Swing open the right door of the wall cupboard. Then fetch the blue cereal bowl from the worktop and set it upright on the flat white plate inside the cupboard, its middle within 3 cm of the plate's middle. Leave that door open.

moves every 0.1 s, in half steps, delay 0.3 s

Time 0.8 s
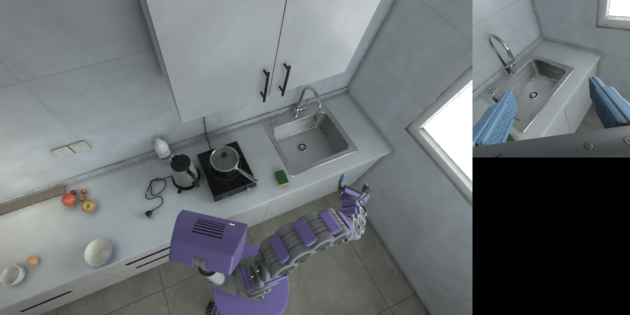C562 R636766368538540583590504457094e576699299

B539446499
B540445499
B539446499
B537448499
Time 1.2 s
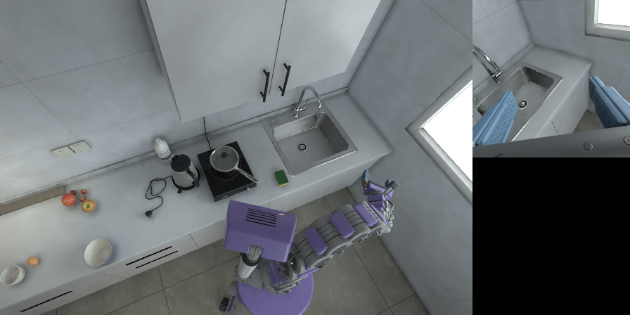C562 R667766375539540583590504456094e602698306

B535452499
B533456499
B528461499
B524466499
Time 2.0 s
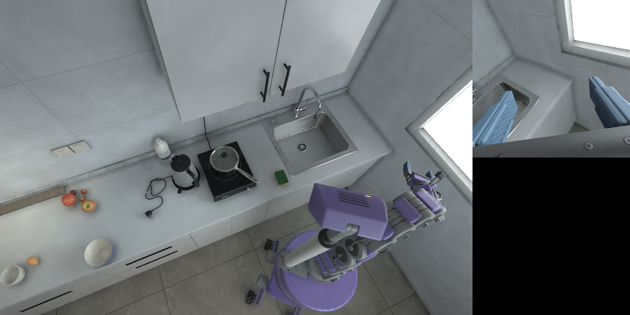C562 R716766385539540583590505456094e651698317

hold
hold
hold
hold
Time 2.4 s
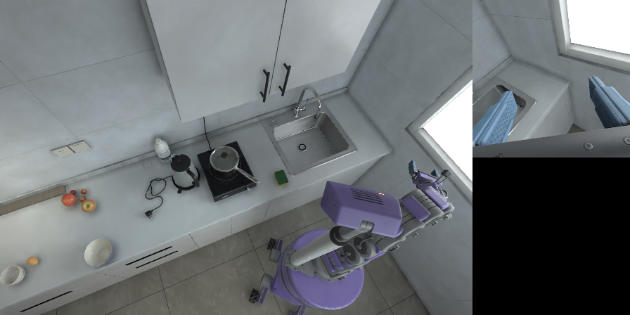C562 R721766387539540583590504456094e657698319

hold
hold
hold
hold
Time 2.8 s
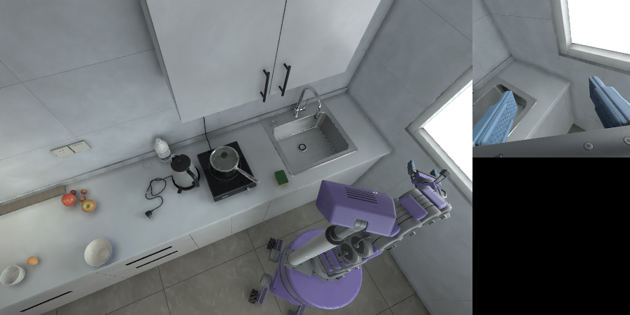C562 R720766387539540583590504456094e658698319

hold
R478496512500498498500
R456494528500496498500
R434490546500494496500
R418484558500490496494e444492532
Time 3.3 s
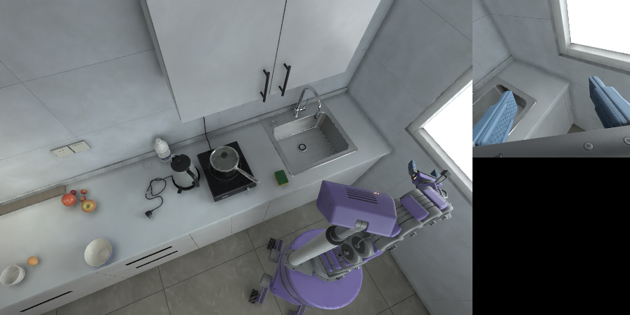C562 R721766387539540583590504456094e658698319

R408482561500488496500e440488528
R404482559500488496495e438490528
R404482555498488498500e438490524
R402482553500486498495e440490518
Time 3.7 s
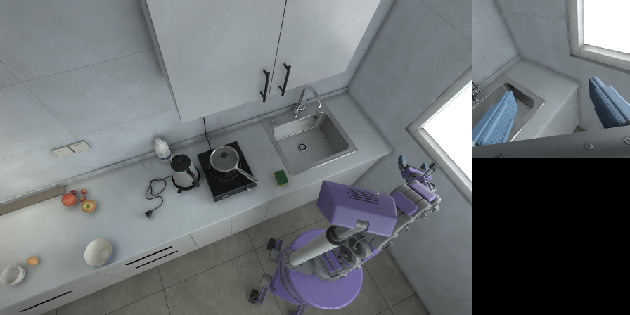C562 R708765396536539585592502460089e648697325

R400478551502484498500e444490514
R398476549502484500495e446490510
R400474547502484500500e452488504
R400472545502482500494
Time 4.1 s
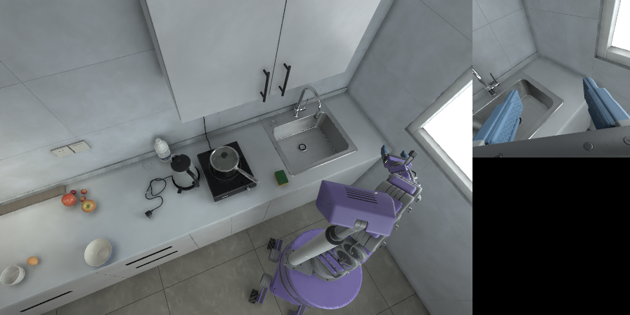C562 R687762409529538588595500469079e634695330

R400468541502480500500
R400462539502480500496
R400458537504482500500e468484492
R400454537506482500495e474486492
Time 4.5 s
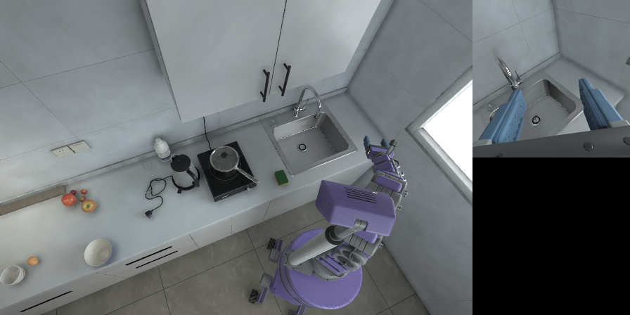C562 R664756420518537591598500481068e623693331

R402452533506480500500e476486492
R404448529508480500496e478484492
R404444527508482502500
R404444523508482502497
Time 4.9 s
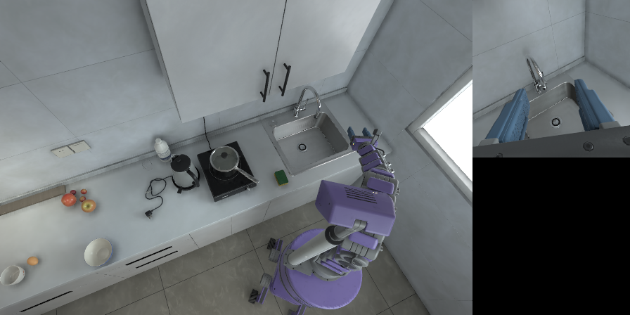C562 R642748428505534594600500495059e614689330

R404442519508480500500
R406440515508482500497e492484490
R406436511508482502500e494484490
R406432509510482502500e490486492
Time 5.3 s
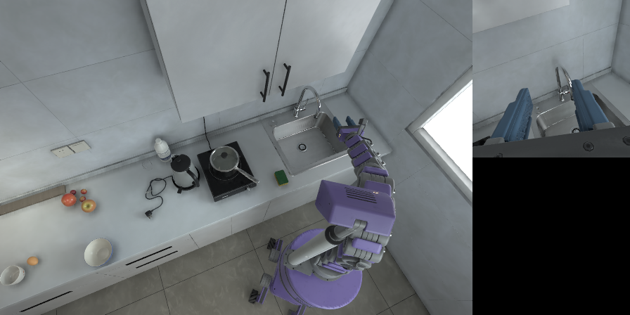C562 R623738434493530595600500507052e609686328

R408432503510482502500e490486492
R410430499510482504497e490486492
R412426495512484504500e488486492
R412424493512484502500e490486492
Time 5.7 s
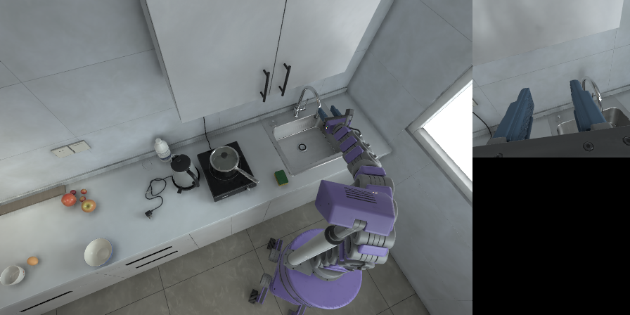C562 R599723438479523595598500522049e606682325

R416426488510484502500
R426430486510486504500
R442442486508490504500
R458458488506492504500
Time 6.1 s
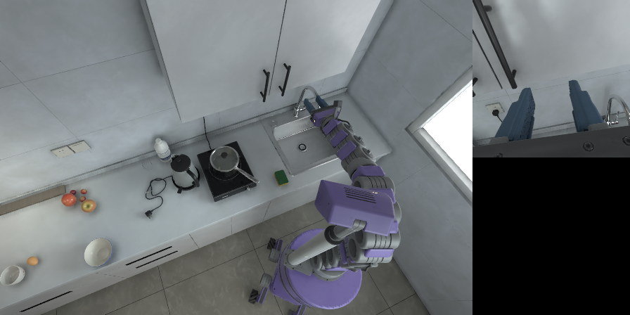C562 R579708438466515593594500534046e604679323

R480478492
R496490494502498500500
hold
hold
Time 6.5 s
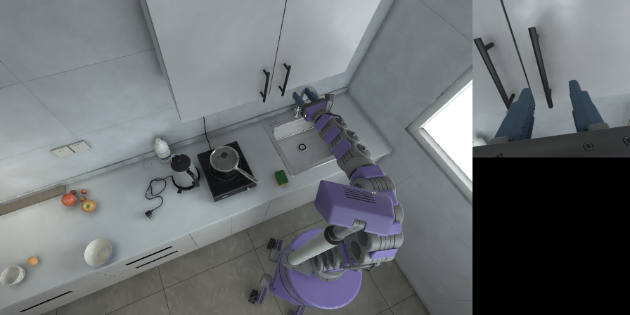C562 R565696436459510590591500542046e603677322

hold
hold
R502496494
R504494492
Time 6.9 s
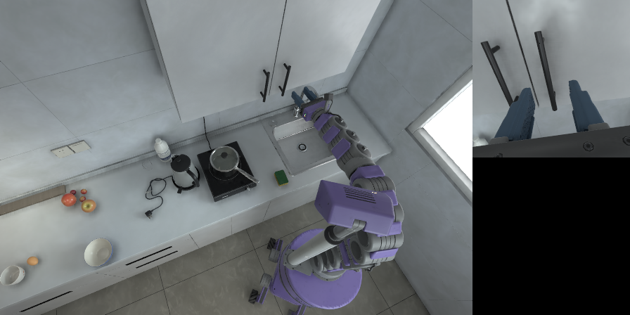C562 R564695436458509590591500542046e603676322

hold
hold
hold
R486502518
R474506540500502500500
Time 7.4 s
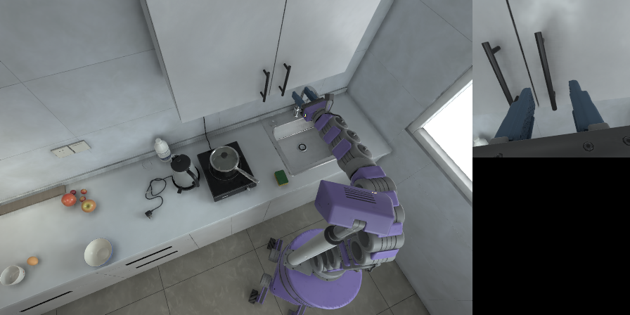C562 R565695435458509590591500542046e603676321

R466510554
R466504554502502500492
R470504552
R472504554502500500487e482516558
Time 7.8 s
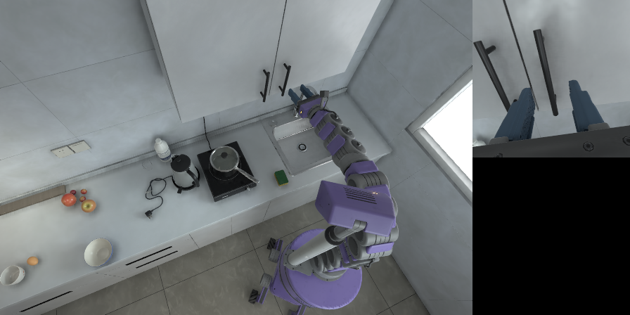C562 R561696442458510590591500542046e599677326

R476500550
R482502542
R490494520
hold
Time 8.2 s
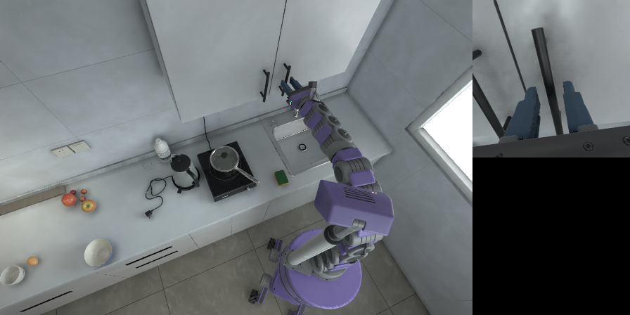C562 R553699455459509591591499541032e593680339

hold
R504496496500502502468
hold
R500496496500500500500
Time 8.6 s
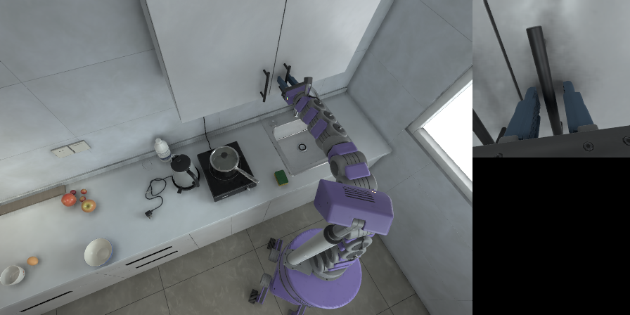C562 R551699459459509591591499541032e592682345

hold
R502496496
hold
R504496494
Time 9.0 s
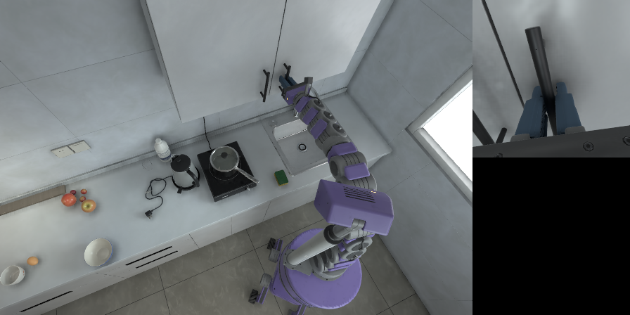C562 R551699459459509591591500541016e591682345

R512496478500498500500
R524496458
R540496434500498500500
R552494420500498500500
R564494416500498500500e550486432
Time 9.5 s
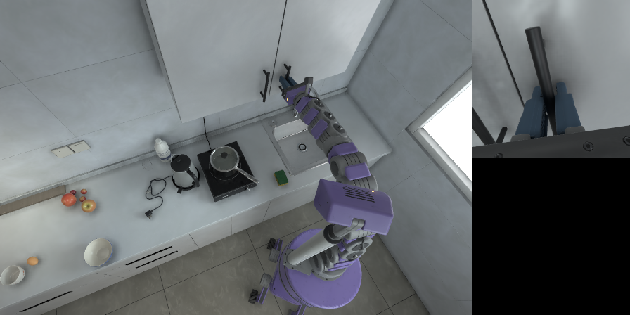C562 R551699459459509591591500541016e592682343

R572494416500496500500e566488432
R578494420500496500500e574492434
R582494426500498500500e572498436
R586494432500498500500e566502438
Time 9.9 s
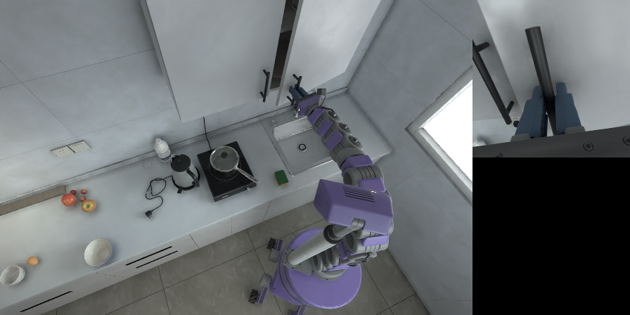C562 R562699443455509589589500545016e601679329

R590492439500498500500e550500442
R594492445500498500500e538498450
R598492449500498500500e532498460
R602492455500498500500e532498470
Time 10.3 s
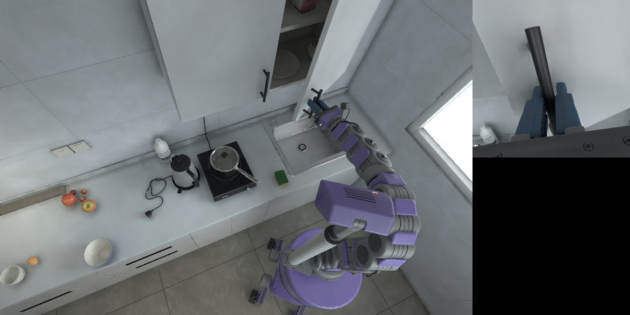C562 R580699426451508587587500549016e618678314

R604492463500498500500e536500482
R606492471498498500500e544500494
R608492477498496500500e552502504
R612492485500496502500e558504514
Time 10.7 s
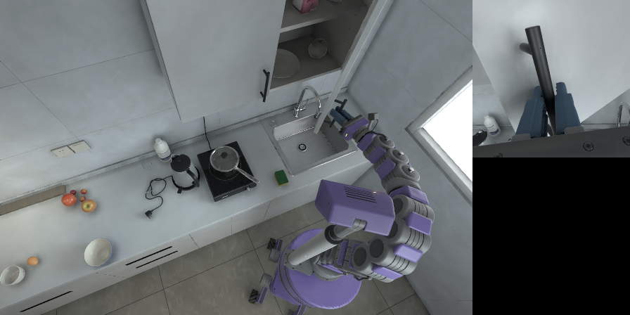C562 R601699415448508585585500553015e627678304

R614492493e566506520
R612492503500498500500
R612492509500498500500
R608492517500498502500
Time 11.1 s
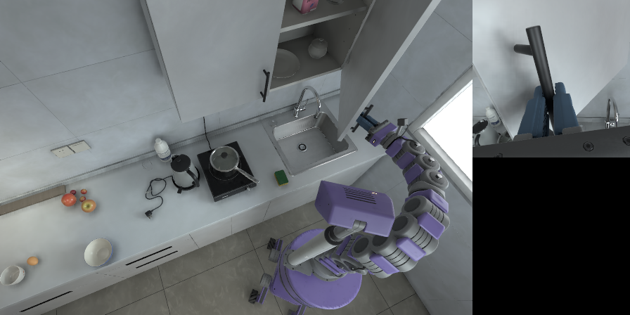C562 R624699409444509582583500556012e638679304

R606492523500498502500
R606492531500498502500
R600492537500498502500
R588492539
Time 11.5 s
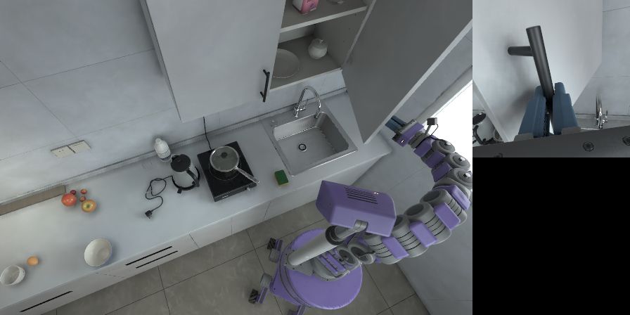C562 R648699409440509580580500560012e655682311

R574492536500500500500
R550492528
R532494522500502500518
R512494512
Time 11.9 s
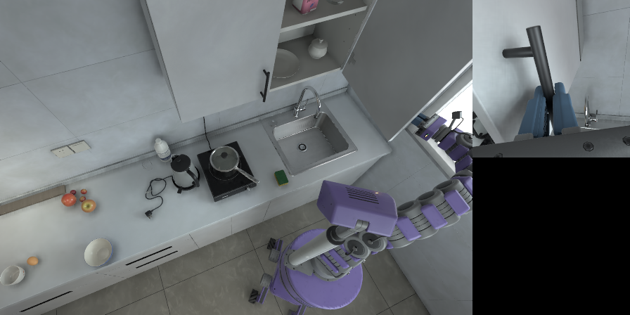C562 R671699416437509578578500563012e674690323

hold
R496494500
R500494494
R512496480500502502500
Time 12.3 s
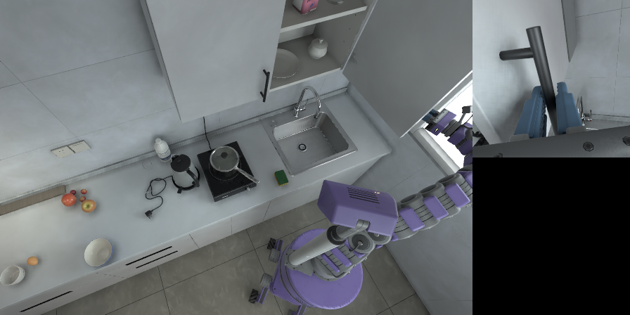C562 R680699421437509577577500564018e681696329

R524496460502504502500
R532496432502506500500
R533496412502508500503
R517498402502508500500
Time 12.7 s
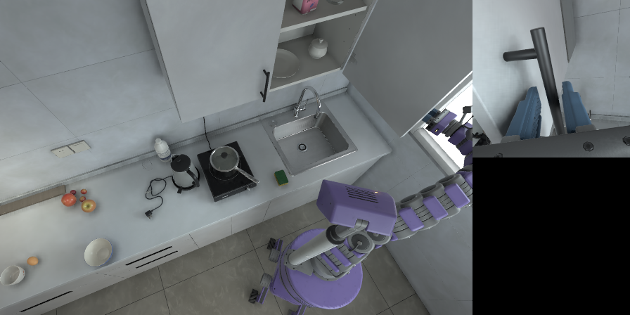C562 R681699420437509578578500563030e682695328

R495494402502508500506
R456494416500508500500e451474412
R424494436500508500506
R402494451500508500500
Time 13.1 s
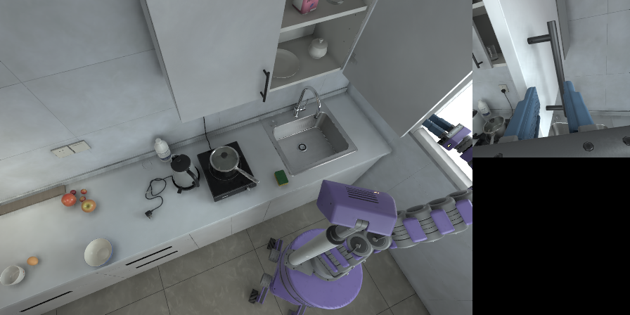C562 R688699403442507581582499558033e682693312

R398496459500508500503
R396494467500508500500
R396492475502506500500
R396490481502508500500
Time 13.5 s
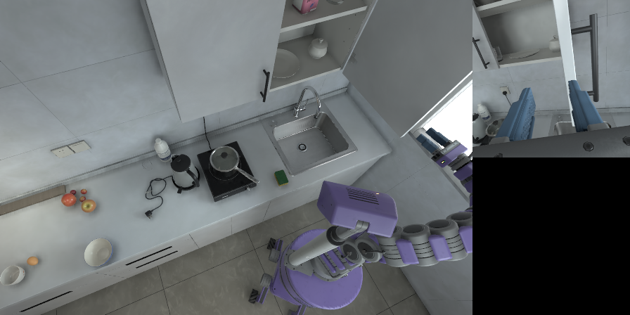C562 R678698389448505585585500553045e667687293

R400490485500508500500
R414490488500506500500
R436492492500504500500
R462496496
